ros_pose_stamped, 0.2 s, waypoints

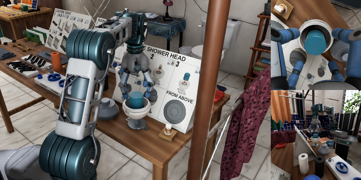R 445 -237 955, 0 0 -100, 49 87 0, 97, tips 0 -58 157, 58 0 158, 0 58 157, -58 0 157. Base. Camera -383 -409 1446, 84 18 -51, 20 -98 -2
pose: {position: {x: 0.4451, y: -0.2372, z: 0.9545}, orientation: {x: -0.252, y: -0.968, z: 0.001, w: 0.001}}
gripper: {position: 0.0969}
thumb: {thumb_x: 0.0000, thumb_y: -0.0579, thumb_z: 0.1575}
index: {index_x: 0.0579, index_y: 0.0000, index_z: 0.1577}
middle: {middle_x: 0.0000, middle_y: 0.0579, middle_z: 0.1572}
ring: {ring_x: -0.0584, ring_y: 0.0000, ring_z: 0.1574}
base: {forward: 0.0000, left: 0.0000, turn_left: 0.000}

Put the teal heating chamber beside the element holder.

pose: {position: {x: 0.4443, y: -0.2383, z: 0.9529}, orientation: {x: -0.252, y: -0.968, z: 0.002, w: 0.001}}
gripper: {position: 0.0976}
thumb: {thumb_x: 0.0000, thumb_y: -0.0576, thumb_z: 0.1573}
index: {index_x: 0.0575, index_y: 0.0000, index_z: 0.1571}
middle: {middle_x: 0.0000, middle_y: 0.0582, middle_z: 0.1571}
ring: {ring_x: -0.0583, ring_y: 0.0000, ring_z: 0.1570}
base: {forward: -0.0001, left: 0.0000, turn_left: 0.000}
